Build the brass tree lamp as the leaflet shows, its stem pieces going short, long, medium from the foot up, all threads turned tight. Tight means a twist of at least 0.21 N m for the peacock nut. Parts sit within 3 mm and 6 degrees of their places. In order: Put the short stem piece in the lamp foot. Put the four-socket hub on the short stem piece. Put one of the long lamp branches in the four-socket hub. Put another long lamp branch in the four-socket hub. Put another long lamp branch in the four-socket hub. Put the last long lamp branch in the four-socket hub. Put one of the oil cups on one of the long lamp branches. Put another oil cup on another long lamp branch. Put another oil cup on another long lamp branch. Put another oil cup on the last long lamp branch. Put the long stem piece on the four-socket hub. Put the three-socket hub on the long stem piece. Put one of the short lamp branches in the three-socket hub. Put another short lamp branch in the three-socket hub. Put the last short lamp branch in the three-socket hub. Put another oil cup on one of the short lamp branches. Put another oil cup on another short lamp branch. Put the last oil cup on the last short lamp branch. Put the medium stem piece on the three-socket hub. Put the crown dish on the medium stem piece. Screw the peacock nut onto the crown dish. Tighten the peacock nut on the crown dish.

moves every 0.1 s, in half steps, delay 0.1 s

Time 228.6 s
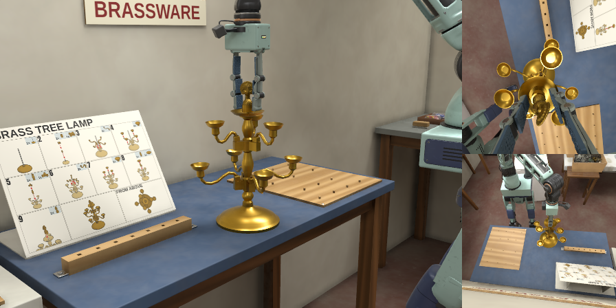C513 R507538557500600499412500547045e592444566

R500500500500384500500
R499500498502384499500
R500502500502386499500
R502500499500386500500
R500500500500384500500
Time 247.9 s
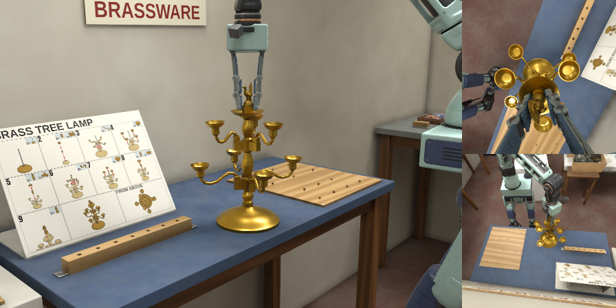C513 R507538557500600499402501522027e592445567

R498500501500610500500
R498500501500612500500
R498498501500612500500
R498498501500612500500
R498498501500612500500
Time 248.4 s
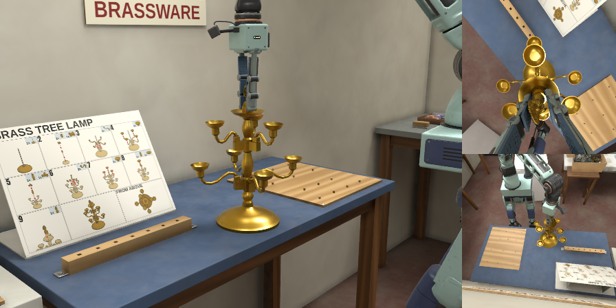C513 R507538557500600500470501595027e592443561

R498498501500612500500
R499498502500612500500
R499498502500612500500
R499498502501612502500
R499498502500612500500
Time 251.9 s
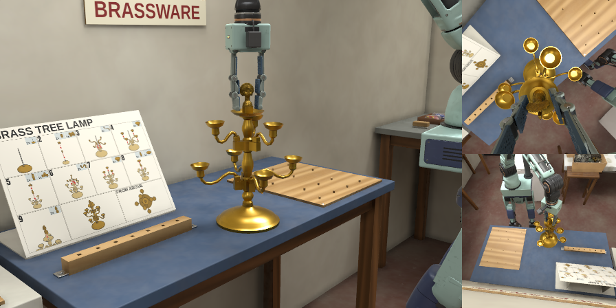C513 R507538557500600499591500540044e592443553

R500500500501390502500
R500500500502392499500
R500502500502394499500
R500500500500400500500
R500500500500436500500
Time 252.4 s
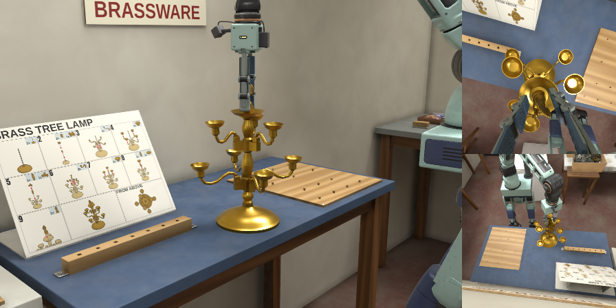C513 R507538557500600500514500599044e592443558

R500500500500476500500
hold
hold
R500500500500502500460
R500500500500500500460
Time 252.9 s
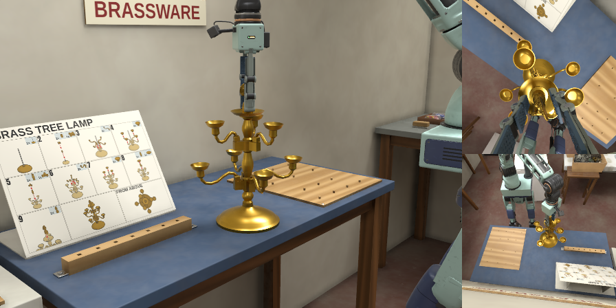C513 R507538557500600500486500599044e592443560

R500500500500500500460
R500500500500500500461
hold
hold
R501500502500504500500
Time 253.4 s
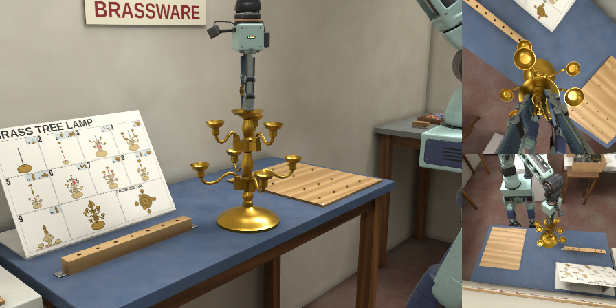C513 R507538557500600499486501599027e592443560

R501500502500524500500
R501500502500546500500
R499500502500556500500
R498500501500554500500
R498500501500550500500
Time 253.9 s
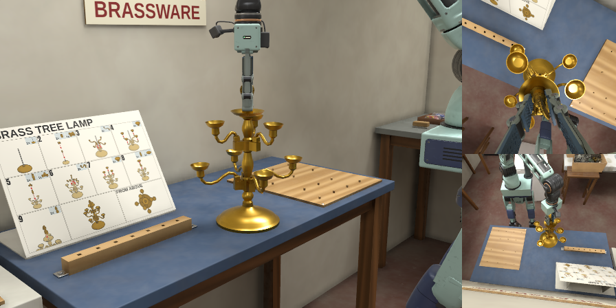C513 R507538557500600500513500599027e592443558

R499500502500540500500
R501500502500528500500
R501500502500520500500
R498500501500516500500
R498500501500514500500
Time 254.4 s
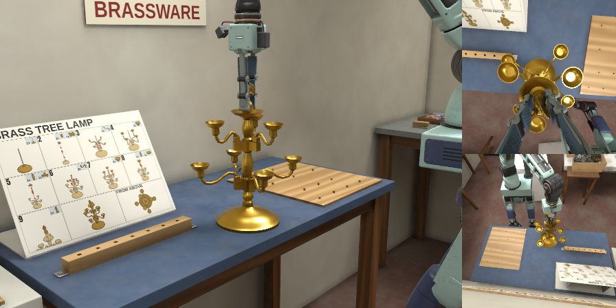C513 R507538557500600500543500590027e592443557

R501500502500512500500
R501500502500514500500
R500500500500514500500
R500500500500514500500
R500500500500514500500
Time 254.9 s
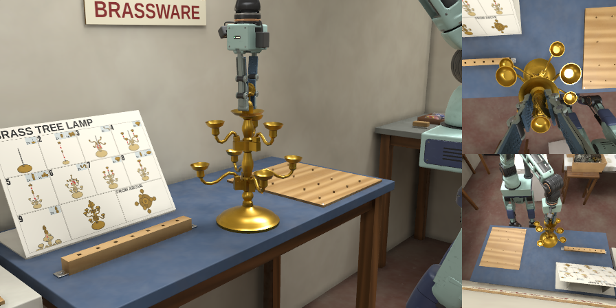C513 R507538557500600499553501585027e592443556

R500500500502514499500
R500500500502514499500
R500500500502514499500
R500500500502514499500
R500500500502514499500
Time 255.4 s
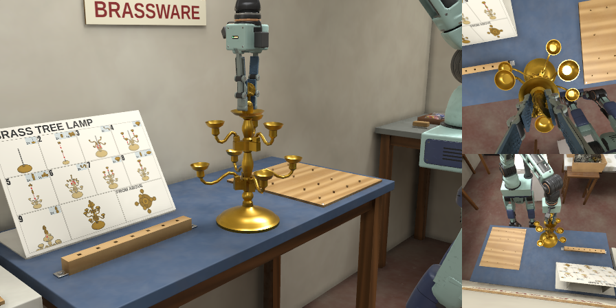C513 R507538557500600499563501578027e592443556

R500500500502514499500
R500500500500496500500
hold
hold
hold
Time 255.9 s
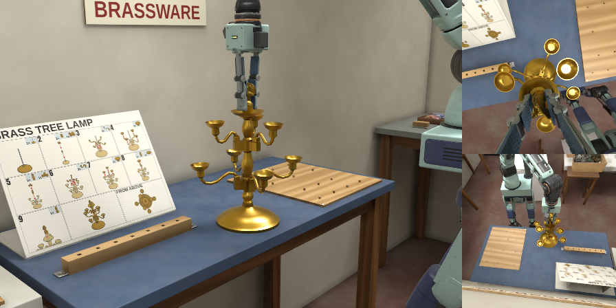C513 R507538557500600498566501575027e592443556

hold
R500500500500498500518
hold
hold
R500500500
R500488500
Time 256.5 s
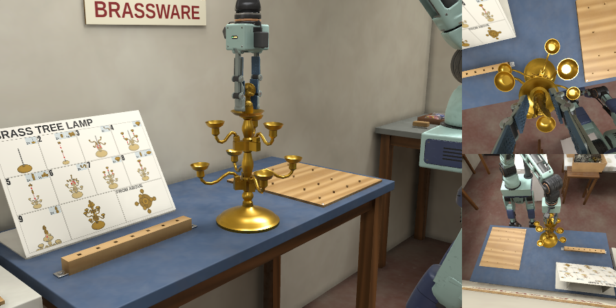C513 R507538557500600498565501576045e592443556

R500460500
R500436500
R500422500
R511420501
R532426501
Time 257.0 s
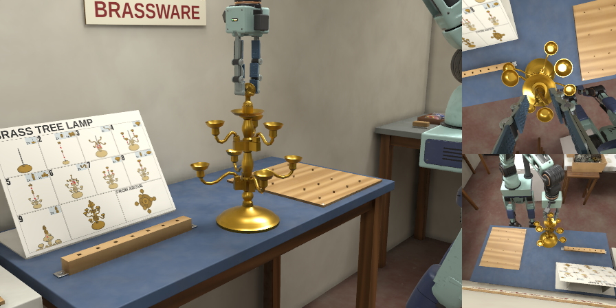C513 R507526557500600498565501576045e595441555

R556438500
R583464498
R591482496
R576492496
R546496499
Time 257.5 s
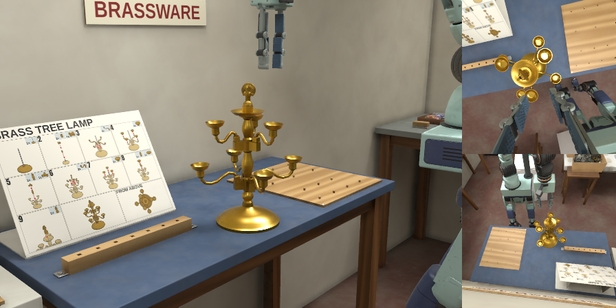C513 R523513557499600498565502576045e612432554

R519500501
hold
hold
hold
hold
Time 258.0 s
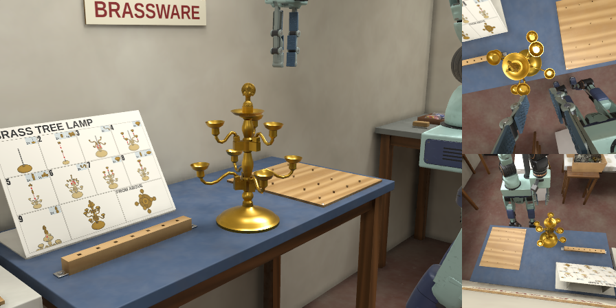C513 R530512557500600498565501576045e618430553

hold
hold
hold
hold
hold
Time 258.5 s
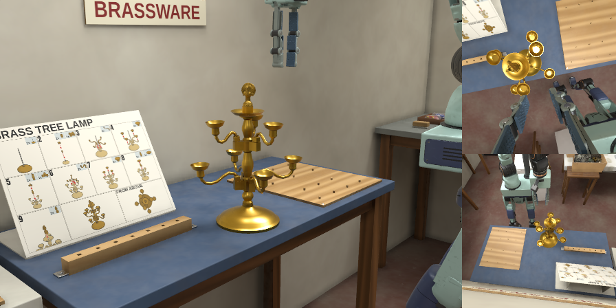C513 R529512557500600498565501576045e618430553

hold
hold
hold
hold
hold
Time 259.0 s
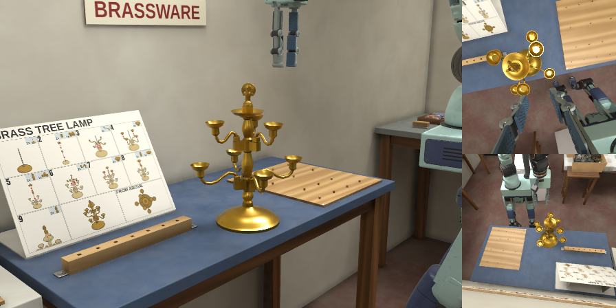C513 R529512557500600498565501576045e618430553

done
